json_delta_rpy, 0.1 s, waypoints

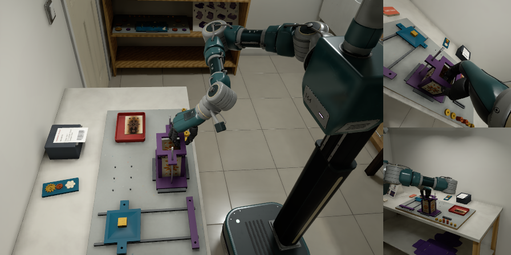R 463 -93 170, 2 -5 -100, 100 -7 3, 13, tips 15 34 124, 24 62 125, 7 62 125, -10 43 56, -22 41 51. Base. Camera 609 552 916, -18 -68 -71, -98 20 6

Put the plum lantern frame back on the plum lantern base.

{"arm": {"position": {"x": 0.0, "y": 0.4, "z": -14.7}, "rotation": {"roll": 0.1, "pitch": 0.3, "yaw": -0.5}, "grip": 0.01, "thumb": {"thumb_x": 1.1, "thumb_y": 16.7, "thumb_z": -6.0}, "index": {"index_x": -1.3, "index_y": -7.8, "index_z": -2.8}, "middle": {"middle_x": -0.8, "middle_y": -10.0, "middle_z": -4.1}, "ring": {"ring_x": -0.1, "ring_y": 0.3, "ring_z": -0.2}, "little": {"little_x": 0.7, "little_y": -0.8, "little_z": 0.6}}, "base": {"forward": 0.1, "left": 0.1, "turn_left": 0.0}}
